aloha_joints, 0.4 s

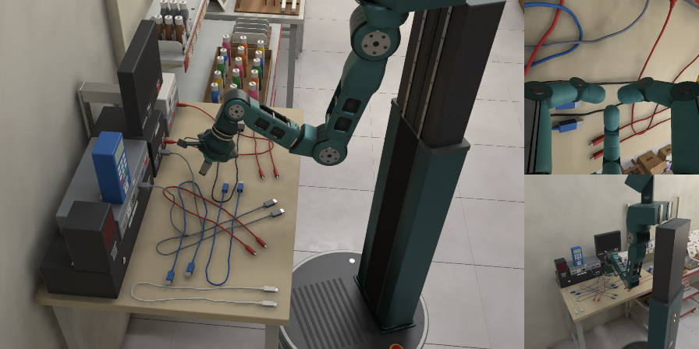R joints 20 6 116 13 -97 106, 430 -173 79, 6 -49 -87, -64 -68 35, 17, tips 0 -17 136, 14 8 136, -15 8 136. Torso joints 715. Base. Camera 654 1071 1220, -21 -69 -69, -96 28 1
[0.355, 0.102, 2.032, 0.220, -1.699, 1.844, 0.11, 0.000, -0.017, 0.136, 0.014, 0.008, 0.136, -0.015, 0.008, 0.136, 0.715, 0.000, 0.000, 0.000]

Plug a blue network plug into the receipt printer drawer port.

[0.124, 0.072, 2.029, -0.070, -1.584, 2.453, 0.11, 0.000, -0.017, 0.137, 0.014, 0.008, 0.136, -0.015, 0.008, 0.137, 0.715, 0.000, 0.000, 0.000]
